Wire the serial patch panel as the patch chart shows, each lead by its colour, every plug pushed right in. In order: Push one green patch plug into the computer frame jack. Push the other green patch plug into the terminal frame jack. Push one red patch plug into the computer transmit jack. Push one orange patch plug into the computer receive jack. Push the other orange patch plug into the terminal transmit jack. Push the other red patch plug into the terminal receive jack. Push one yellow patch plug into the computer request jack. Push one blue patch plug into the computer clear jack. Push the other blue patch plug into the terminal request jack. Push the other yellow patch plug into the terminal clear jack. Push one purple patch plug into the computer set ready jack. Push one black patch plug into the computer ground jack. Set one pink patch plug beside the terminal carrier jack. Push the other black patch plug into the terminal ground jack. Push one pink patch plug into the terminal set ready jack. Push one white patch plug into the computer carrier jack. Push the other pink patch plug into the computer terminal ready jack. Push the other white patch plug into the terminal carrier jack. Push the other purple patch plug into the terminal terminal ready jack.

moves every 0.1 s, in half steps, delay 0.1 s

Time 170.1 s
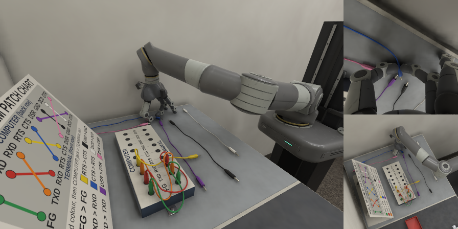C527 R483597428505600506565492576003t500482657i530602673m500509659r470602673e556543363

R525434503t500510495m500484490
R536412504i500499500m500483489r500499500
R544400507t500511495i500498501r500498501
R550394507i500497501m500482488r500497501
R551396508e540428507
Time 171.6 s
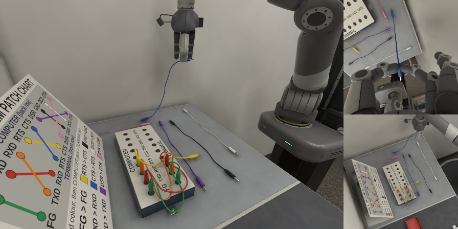C527 R512533430500600506506494600002t500483657i530595676m500509660r470595676e592489374

R520450493500446497500e546462539
R520450490500448497500e545462543
R518450489498448499500e545466543
R519452484498448499500
R516454477500448500500
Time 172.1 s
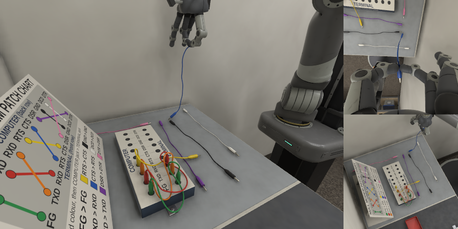C527 R518517427497600505451494587001t500483657i530595676m500508660r470595676e606478385

R515460469500448500500
R512472457497448500500
R506488448494448501500
R501506444492448504500
R498522442486448505500
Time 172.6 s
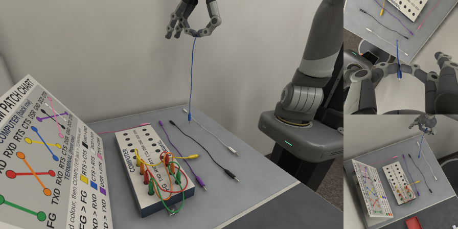C527 R521510416494600501414494551001t500483657i530595676m500508660r470595676e616472396

R492534443482450504500e518492533
R482544443479454505500e504498518
R472556437474470506500e490502497
R461566432466484505500e479508482
R452570430463494507500e468512472
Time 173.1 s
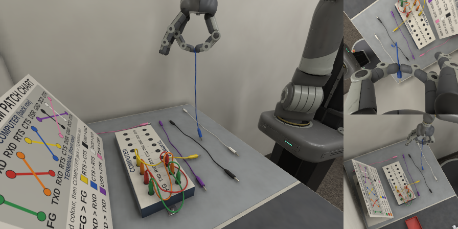C527 R517522398493597478401496514001t500483657i530595676m500508660r470595676e619471402

R446572431460500508500e462514467
R444572434458504507500e452518467
R440574436456504505500e442524468
R438574435456504505500e434530469
R437574437456504505500e428534473
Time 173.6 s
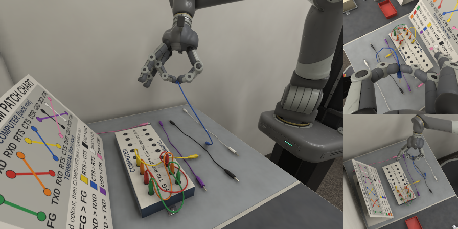C527 R502542377489582443401496514001t500483657i530595676m500508660r470595676e606476392

R436574439458504507500e423542473
R435576440461504506500e419550476
R434578437462504505500e418556477
R436578439465504504500e416562479
R438578442472504504500e425568477
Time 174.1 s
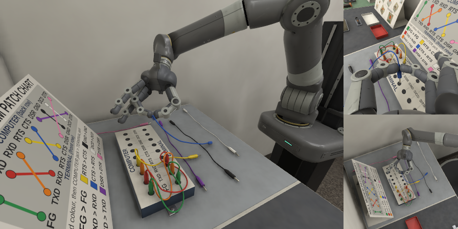C527 R486560360486558420401498515001t500483657i530595676m500508660r470595676e584489385

R444576447479504505500
R462564460
R478546476
R490524490
R496508499498502499500t500509495i500499501m500483488r500499500
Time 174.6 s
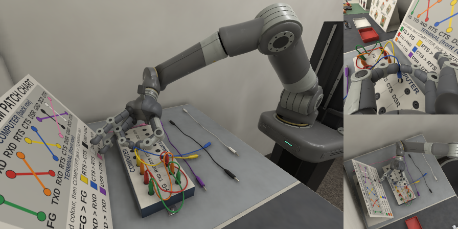C527 R474578346484545412401498516001t500483657i530595676m500508660r470595676e569504380

Rt500505498i500498501m500488492r500498501
Rt500504499m500490494
Ri500499500m500491495
R500502500493500502500t500503499m500492495r500501500
R500504500486500502500m500493495
